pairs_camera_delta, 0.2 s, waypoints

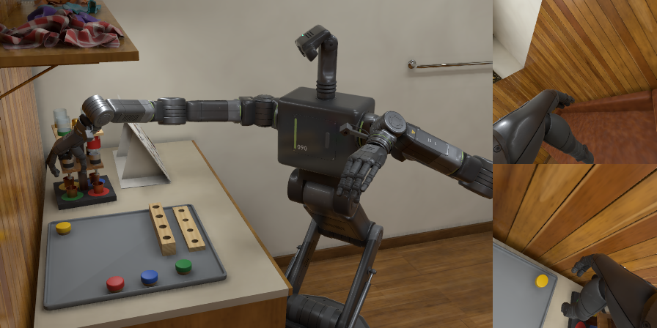R -539 22 1587, -4 84 54, -99 4 -13, 61, tips 15 9 124, 24 84 125, 6 85 125, -10 40 66, -21 39 60. L 244 74 1226, -28 96 -6, 46 19 87, 96, tips 15 12 123, 21 -106 124, 4 -106 125, -13 -107 122, -28 -104 102. Base. Camera 1665, 1 -93 -38

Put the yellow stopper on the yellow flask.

R: position x=-8 y=+23 z=+9 rotation rx=-7.1 ry=+6.5 rz=+2.2 grip=+1 thumb thumb_x=+0 thumb_y=+0 thumb_z=+0 index index_x=+0 index_y=+0 index_z=+0 middle middle_x=+0 middle_y=-1 middle_z=+0 ring ring_x=+0 ring_y=+0 ring_z=+0 little little_x=-1 little_y=+0 little_z=+0 | L: position x=+0 y=+0 z=+0 | base forward=+0 left=+0 turn_left=+0.0
